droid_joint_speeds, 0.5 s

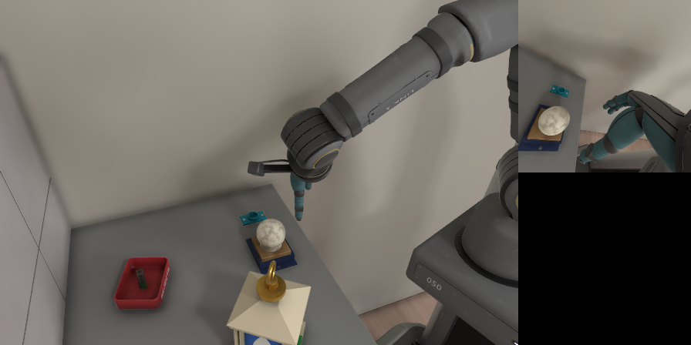R joints 62 14 35 113 136 -77 -51, 303 -264 152, 0 0 -100, -73 -68 1, 75, tips 12 -4 104, 18 83 106, 3 83 106. Torso joints 518. Base. Camera 672 115 580, -48 -66 -58, -81 59 -1

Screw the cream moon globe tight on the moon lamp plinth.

done
